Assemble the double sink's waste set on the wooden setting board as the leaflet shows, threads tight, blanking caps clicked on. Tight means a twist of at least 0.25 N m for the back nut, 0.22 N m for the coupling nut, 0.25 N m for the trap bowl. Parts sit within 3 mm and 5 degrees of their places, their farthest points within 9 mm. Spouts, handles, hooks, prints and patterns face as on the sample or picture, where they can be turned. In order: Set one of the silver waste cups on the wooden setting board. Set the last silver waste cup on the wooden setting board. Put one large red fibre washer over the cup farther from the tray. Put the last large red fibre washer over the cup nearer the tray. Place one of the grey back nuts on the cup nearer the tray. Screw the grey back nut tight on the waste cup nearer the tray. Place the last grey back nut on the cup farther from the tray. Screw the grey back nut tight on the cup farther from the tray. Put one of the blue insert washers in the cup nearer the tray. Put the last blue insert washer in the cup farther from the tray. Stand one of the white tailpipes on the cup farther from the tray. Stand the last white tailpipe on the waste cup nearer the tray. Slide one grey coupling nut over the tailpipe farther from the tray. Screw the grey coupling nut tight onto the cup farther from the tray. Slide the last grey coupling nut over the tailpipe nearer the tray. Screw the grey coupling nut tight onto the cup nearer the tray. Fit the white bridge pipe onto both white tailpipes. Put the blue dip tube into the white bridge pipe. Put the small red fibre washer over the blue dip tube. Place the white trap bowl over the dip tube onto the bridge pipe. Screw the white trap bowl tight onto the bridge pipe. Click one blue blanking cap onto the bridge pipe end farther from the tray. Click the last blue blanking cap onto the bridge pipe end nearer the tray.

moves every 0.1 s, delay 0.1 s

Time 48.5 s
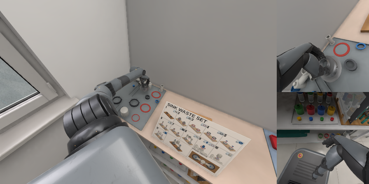C546 R540745239448585508578543546096t517487622i529606623m506607625r482607621e535622171 L517656430500600500417500444030t517477623i526430625m506430624r486457556e456588341 E554546

R500477499e500477500 L500476500e500477501
R500477500e499478499 L500476499e500478500
R500480500e501479501 L500479499e501479500
R500487500e502485502 L500487500e501484500
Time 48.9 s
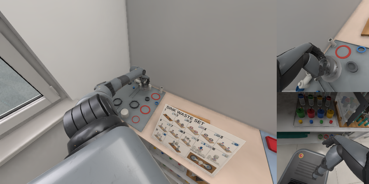C546 R540744239448585509578543546096t517487622i529606623m506607625r482607621e535622171 L517655430500600500417500444030t517477623i526430625m506430624r486457556e456588341 E554546

R500495500
hold
L500499500
L499498499
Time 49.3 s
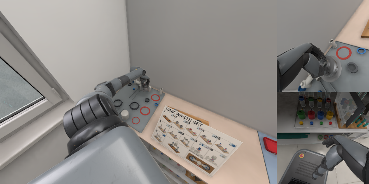C546 R540745239448585508578543546096t517487622i529606623m506607625r482607621e535623172 L517656430500600500417500444030t517477623i526430625m506430624r486457556e457589341 E554546

hold
L501499499 B500500498
L501499500 B500500490
B500500475
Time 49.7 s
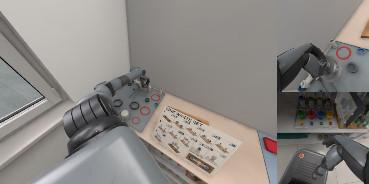C546 R540745239448585508578543546096t517487622i529606623m506607625r482607621e535623171 L518656430500600500417500444030t517477623i526430625m506430624r486457556e457589341 E554546

L502499500 B500500458
L503499499 B500500444
L504499499500501500500 B500500436
B500500430
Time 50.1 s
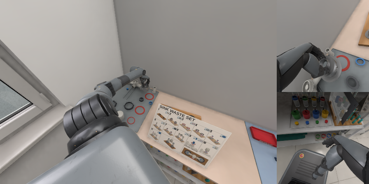C546 R540745239448585508578543546096t517487622i529606623m506607625r482607621e534623170 L518656430500600500417500444030t517477623i526430625m506430624r486457556e460589342 E554546

R500500499 B500500427
L500499499 B500500426
B500500429
B500500436
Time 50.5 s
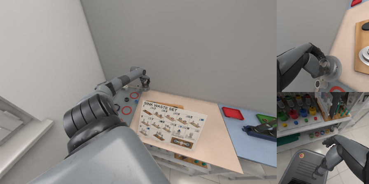C546 R540745239448585508578543546096t517487622i529606623m506607625r482607621e534623170 L518656430500600500417500445030t517477623i526430625m506430624r486457556e460589342 E554546

L499499500 B500500446
L498499500 B500500457
B500500472
L497500500 B500500487
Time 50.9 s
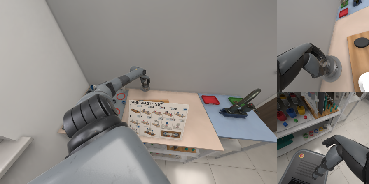C546 R540745239448585508578543546096t517487622i529606623m506607625r482607621e534623171 L518656430500600500417500445030t517477623i526430625m506430624r486457556e458589341 E554546

R499499501 L497500500
hold
hold
L500499500
